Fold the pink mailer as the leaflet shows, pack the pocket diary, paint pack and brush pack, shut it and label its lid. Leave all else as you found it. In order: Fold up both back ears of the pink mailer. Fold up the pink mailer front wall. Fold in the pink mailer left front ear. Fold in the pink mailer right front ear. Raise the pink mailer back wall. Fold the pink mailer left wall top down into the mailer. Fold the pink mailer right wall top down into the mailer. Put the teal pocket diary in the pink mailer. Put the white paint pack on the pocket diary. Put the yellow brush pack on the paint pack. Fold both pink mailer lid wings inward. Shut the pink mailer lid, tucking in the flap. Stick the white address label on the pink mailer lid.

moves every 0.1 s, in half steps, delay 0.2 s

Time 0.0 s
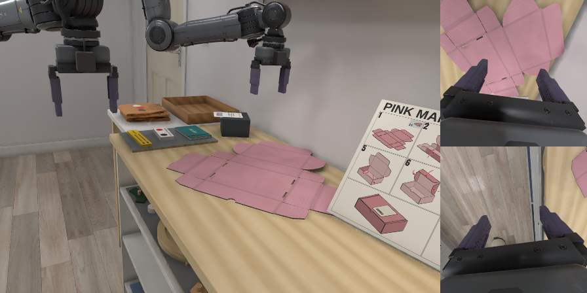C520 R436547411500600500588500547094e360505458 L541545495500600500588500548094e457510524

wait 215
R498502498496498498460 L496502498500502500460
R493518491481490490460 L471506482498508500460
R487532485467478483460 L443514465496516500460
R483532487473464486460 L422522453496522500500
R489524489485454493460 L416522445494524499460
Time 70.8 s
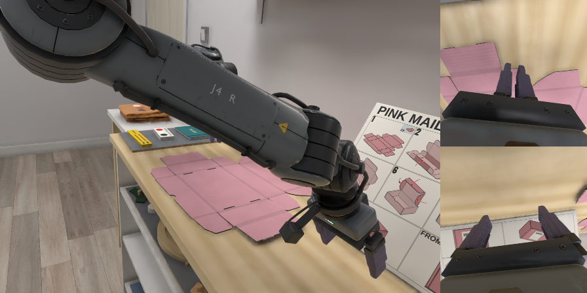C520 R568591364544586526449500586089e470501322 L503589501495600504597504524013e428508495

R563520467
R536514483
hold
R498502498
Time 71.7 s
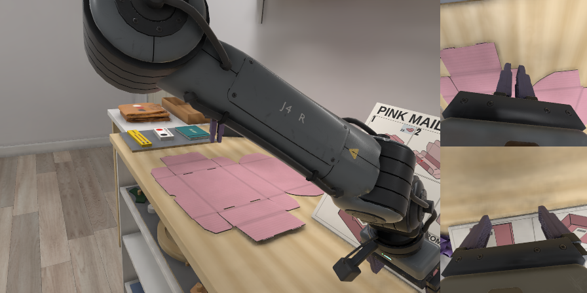C520 R585596354546585526450500587089e486502323 L503589501495600504597504524013e428508495

hold
hold
hold
R519506492
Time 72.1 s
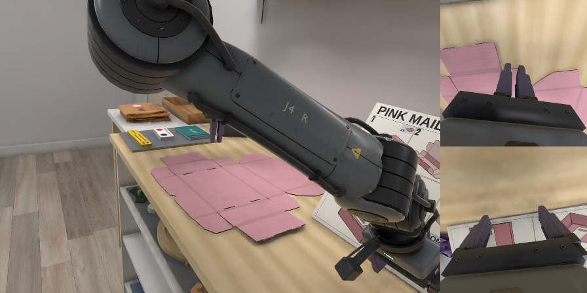C520 R585596354546585526450500587089e486503323 L503589501495600504597504524013e428508495

R533512485
R527506488
R506502497
hold
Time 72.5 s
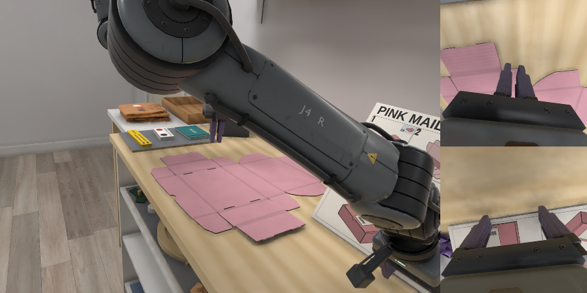C520 R590597352546585526450500587089e491503324 L503589501495600504597504524013e428508495

hold
R515500507
R529502517500498500500
R534502521
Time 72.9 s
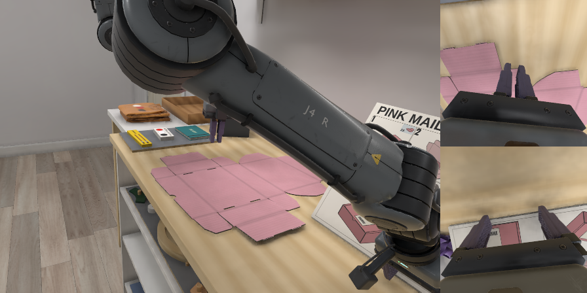C520 R590598352546585526450500587089e492502324 L503589501495600504597504524013e428508495

R533500519500496500500
R532500521500494500500
R534500521500494500500
R534500521500494500500
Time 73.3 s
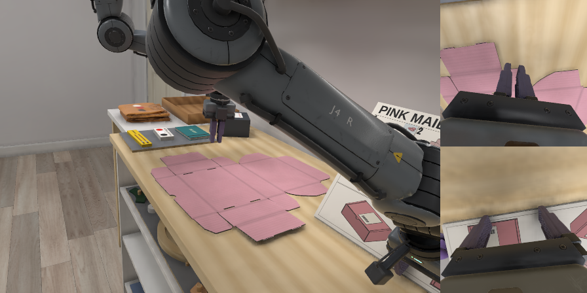C520 R597598356545585527448500585089e499503327 L503589501495600504597504524013e428508495

R532500521500494500500
R532500521500494500500
R532500523500496500500
R530500521500496500500
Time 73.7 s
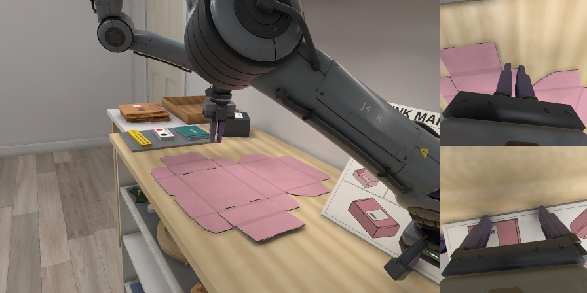C520 R605598361544585530444500583089e508502332 L503589501495600504597504524013e428508495

R523498516500496500500
R494494496
R464490477500498500460
R442488479498494502460
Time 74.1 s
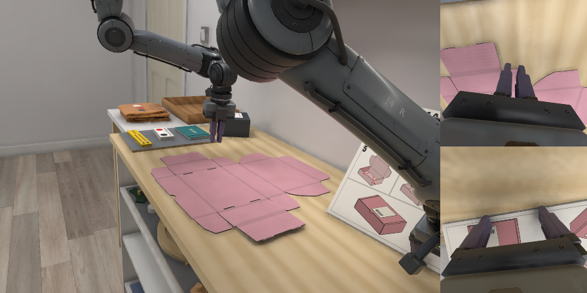C520 R610597365543585531441500581089e516500336 L503589502495600504597504524013e428508495

R436482499494488501460
R438478525484474501500
R434478543476458502460
R431478556474450504460
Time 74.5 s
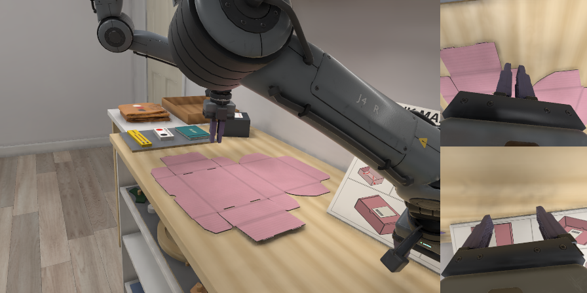C520 R598594362540587530436503577075e504501328 L503589501495600503597504524013e428508495

R426476562471450506460
R424474566472450504473
R424476566472450504500
R428480564471450506500
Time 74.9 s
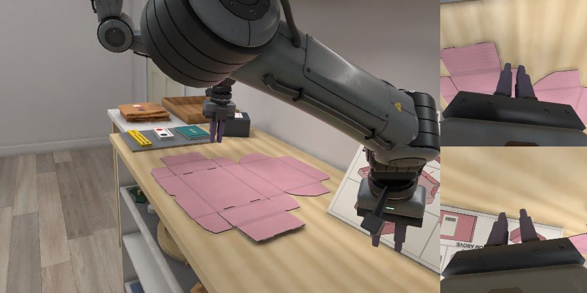C520 R582589375528593524413514546018e500500322 L503589501495600503597504524013e428508495

R436482565473450506500e516508525
R446490566475446506500
R454500568479440508500
R468506568481438510500 L498500502500498500500
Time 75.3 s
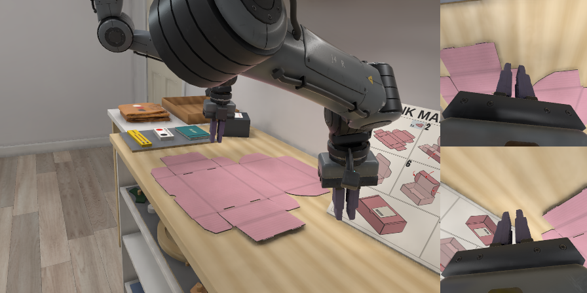C520 R567584389517598512402517506012e502500323 L503589501495600504597504524013e428508495

R476512566481438512500 L496500502500494500500
R478514566481438512500 L494500501500492502500
R478514564483440511500 L496500502500492502500
R481512555485448509500 L496500502500494500500
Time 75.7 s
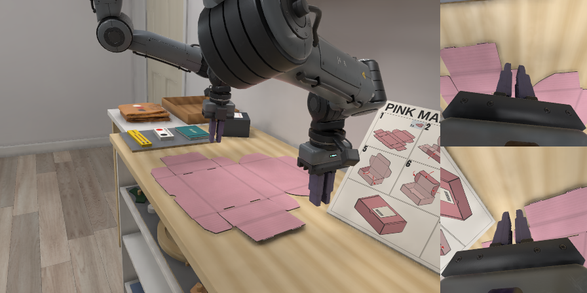C520 R560586404506600503409507458012e512502337 L502589502494600503596505527013e427508495

R484510543487458509500 L494500501500494500500
R490506525492476505500
hold
hold
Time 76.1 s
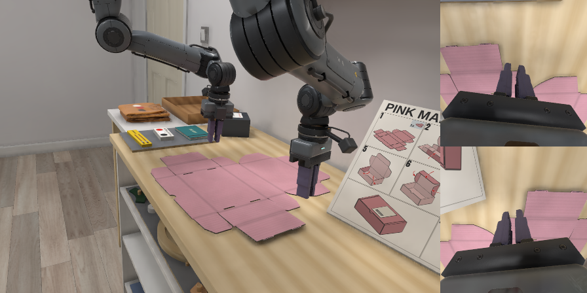C520 R556589416500600493430495428012e520502353 L501589502493600503595505531013e427508494

hold
R500520502502500500500 L500518498
R500538500 L500536498500498498500
R500540498 L498540500
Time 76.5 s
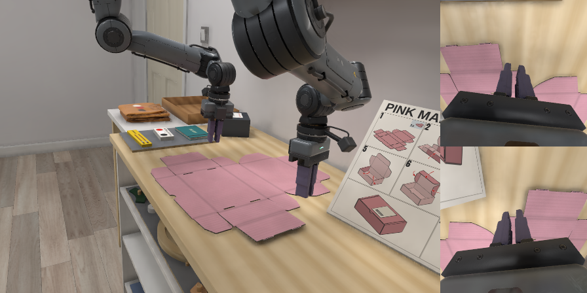C520 R556589416500600493431495428012e521501355 L501589502494600503595505531013e427508494

R500534500 L500534502
R500526500 L502526502
R500520500 L500520500
R498516500 L500516498
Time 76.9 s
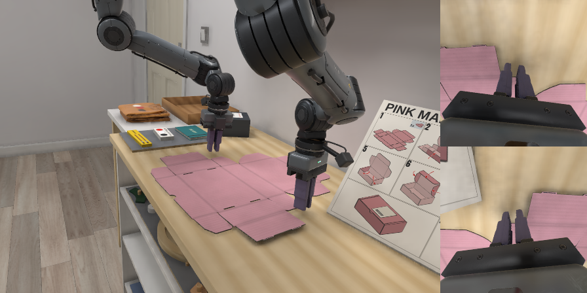C520 R556598416500600493431495428012e521501356 L501598502494600503595505532013e427507498

R500512500 L500512500
R500508500 L502508500
R498506504 L502506496
R496506506 L505506492
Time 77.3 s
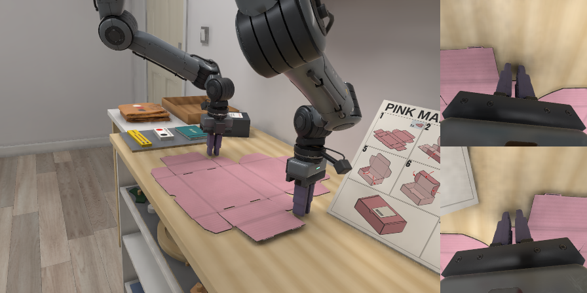C520 R556601416500600493431495428012e521501357 L501601502494600503595504532013e428507499

R495504508 L505504490
R491504511 L507504489
R489506517 L510504483
R487506517 L510504479
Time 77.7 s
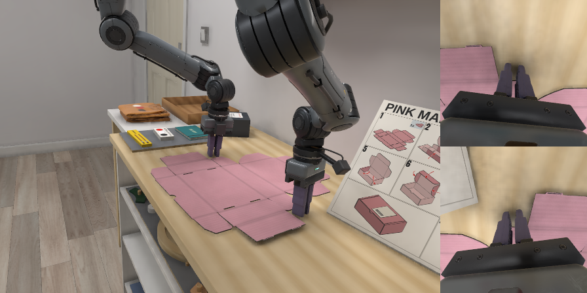C520 R555601416501600493431495428012e521501357 L502601501494600504594504532012e429506499

R484504519 L510504481
R484504521504498500500 L508504481498502498500
R484504521506498501500 L508502481499502494500
R484502519512498497500 L508502483499502488500
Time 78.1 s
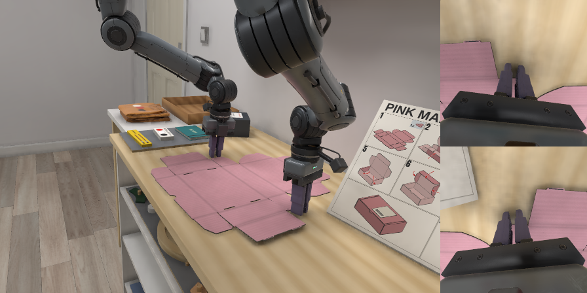C520 R555601417502600491430495428011e521501358 L503601500493600505594505533012e430507498

R484502519517496491500 L508500483500504482500
R484500519521496488500 L508498483502504478500
R484498521525496486500 L510496483504504472500
R484498521529494486500 L510496483503504468500
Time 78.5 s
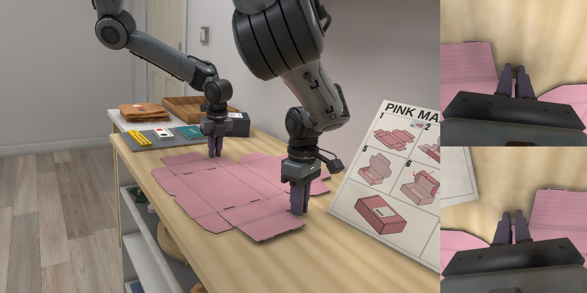C520 R555601417509600497431504428012e520502353 L503601500502600509594496533012e426506500

R486498521531494485500 L510498483501506466500
R484498523533496485500 L511498483501506464500
R486498523533496485500 L511498483503504462500
R486500525533496485500 L512498481501504464500
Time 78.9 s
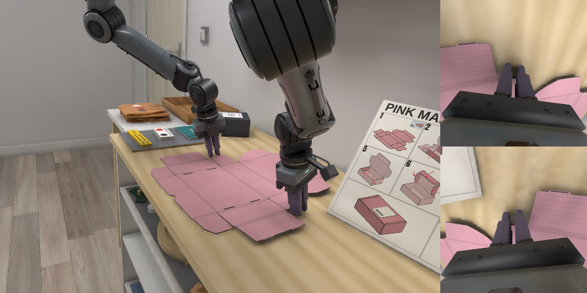C520 R555600417522596514434526430012e519500340 L502601500523596514592474530013e415503508

R484500523529498484500 L514498481501502468500
R484498521521510492500 L514498481498490478500
R482500521514522501500 L510498479495476488500
R482500523510530505500 L510498477493470493500
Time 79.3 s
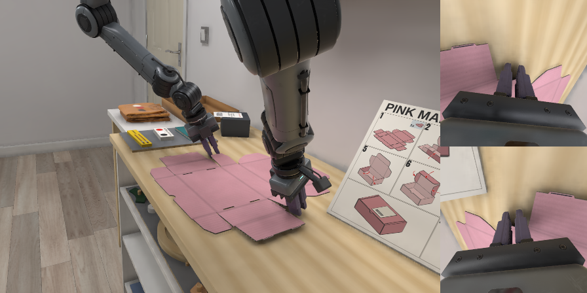C520 R555600418535588531438547437012e516498331 L503600500543588518583453530013e408499511

R480500520509530507500 L510498477490470495500
R484496523513524515500 L512496481480476494500
R490490523518514526500 L513490485470484493500
R490486525522506530500 L515486483464494493500
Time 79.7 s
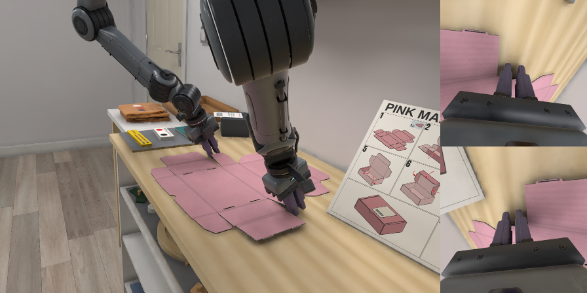C520 R554600418540588526424548456012e511500331 L502600499541588526572452550013e407502506

R488484521521500532500 L514484481462500495500
R482486521521496532500 L512484479462504495500
R482484521519494532500 L512484477464506495500
R480482524517492532500 L514482473464506497500
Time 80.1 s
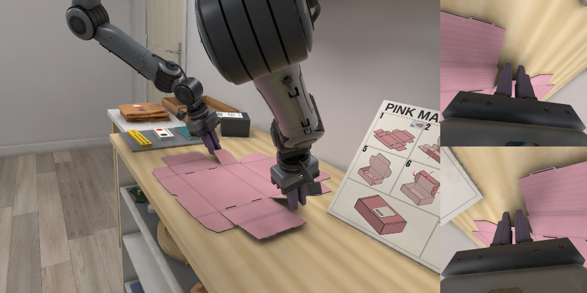C520 R554596420523590537413536465012e511500330 L504596498543590506568464564013e404501506

R484480525514492529500 L516478473466508501500
R483478533504486522500 L523476470477516506500
R480478540495478514500 L529480464491522509500
R476486548487480507500 L534488459499518512500
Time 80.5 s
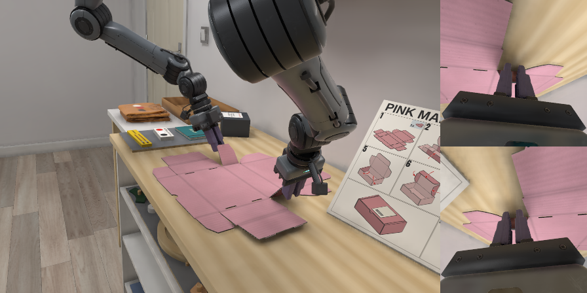C520 R550592425501588547409521463012e514499332 L507592492543588481572480567013e406501508

R472498550484488503500 L534498453505512516500
R466512551484494501500 L532510451505508516500
R468520549484496503500 L532518451505504514500
R470524546486496503500 L528524454505504514500
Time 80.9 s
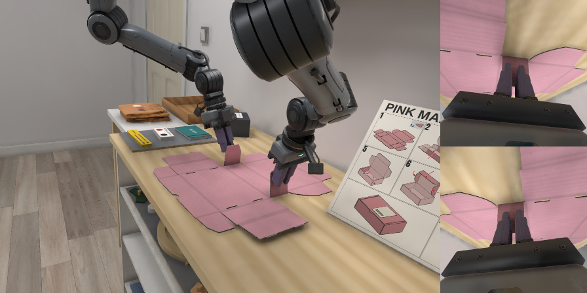C520 R544590436491592539414512451012e519500343 L514590483531592477581487558013e418503507

R474524542486496503500 L528526458503504514500
R483528529486496505500 L520528472503504516500
R492526517486496505500 L511528485501502516500
R497516506 L504516494501502510500
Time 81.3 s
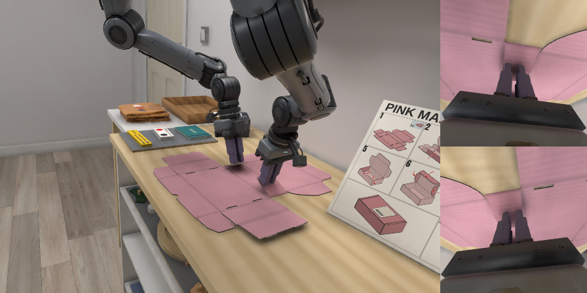C520 R538596446488595528415505447012e520502358 L520596473520595478584495555013e432506501

R498506502
R498502498498500500500 L498502500500500500500
hold
hold
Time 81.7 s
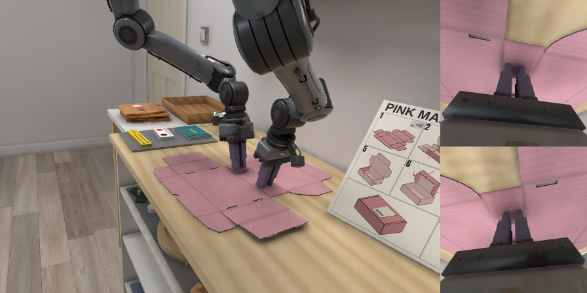C520 R537599447486596522416500446012e520502366 L522599472514597479584500554013e440506498

hold
R506482497500500500528 L499480508500500500527
R515462491 L498460518
R522448482 L492446527
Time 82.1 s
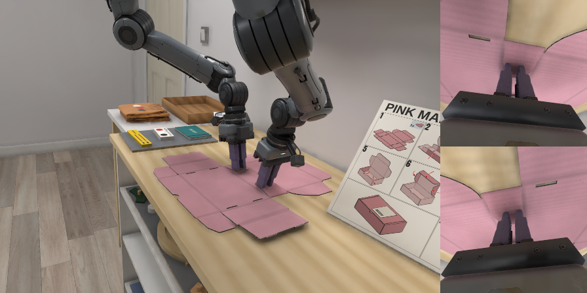C520 R537598447486597522416500446012e521501367 L521598472514597478584500554013e440506498

R521440470 L481440531e471500516
R507448460 L468448523e461502511
R492460453 L453460510
R470470449 L440470495
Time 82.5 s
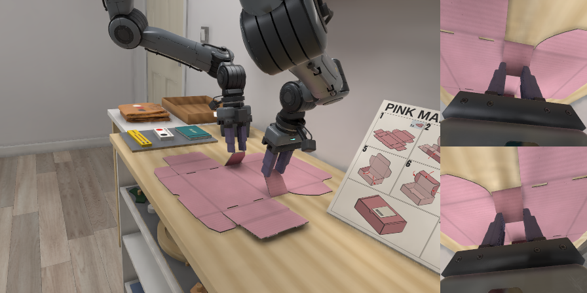C520 R542586442487597522416501446040e523501360 L519586478514597479584499554037e435505501

R454478454502500502500 L431478480
R439498489509498511500 L431494456
R431518530518496522500e468516503 L435508436
R431526552522496526500 L438512430
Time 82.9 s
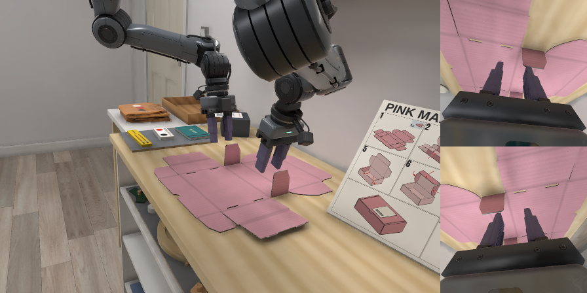C520 R534580432485596523416500446040e520501348 L505580476514597479584499554040e423506502

R437528553522498524500 L436512430
R444536547515498515500 L438514430
R450542542507500507500 L442514431500498500500
R461540539 L445518433505494506500
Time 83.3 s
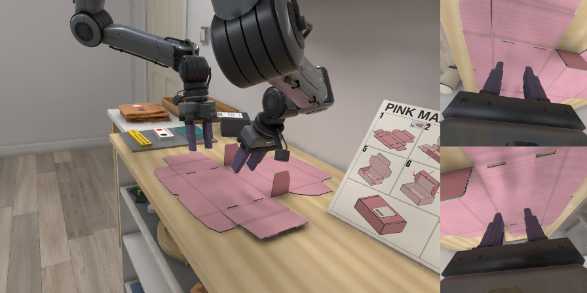C520 R520586443468587537418494444040e514504351 L491583460514597479584500554040e409506499

R471538530 L446522431511488513500
R482530521 L450524427515482517500
R487522515 L452526430516480519500
R493510509 L456526432517482517500
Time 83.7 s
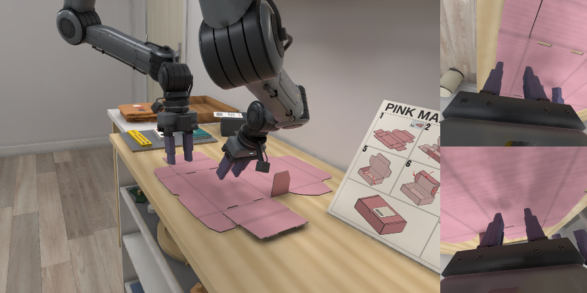C520 R512595450467586538418494444040e510506358 L479587445509598485580502559040e402505495

R500504502 L461526440517484517500
R500504500 L470528453513486513500
R500508498 L479530466507490509500
R498510500 L487530485
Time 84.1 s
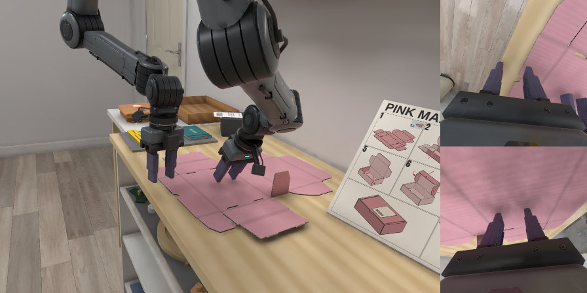C520 R511597452467586539418494444040e509507361 L469593431496600497571505570040e406508488

R496512498 L496528496
R495514494 L500522500500500500500
R491520489 L500514502
R485524485 L500508500
